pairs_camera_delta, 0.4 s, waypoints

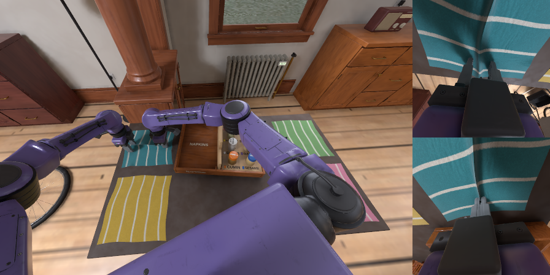R -219 41 737, 0 57 82, -5 -82 57, 2. L -399 48 732, -1 57 82, 4 82 -57, 37. Base. Head -25 55. Camera 640, 0 -57 -82

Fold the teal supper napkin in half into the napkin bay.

R: position x=+0 y=+0 z=+2 grip=+2 | L: position x=+0 y=+1 z=+2 rotation rx=+0.0 ry=+0.1 rz=-0.1 grip=-5 | base forward=+0 left=+0 turn_left=+0.0 | head pan=+0.0 tilt=-0.1
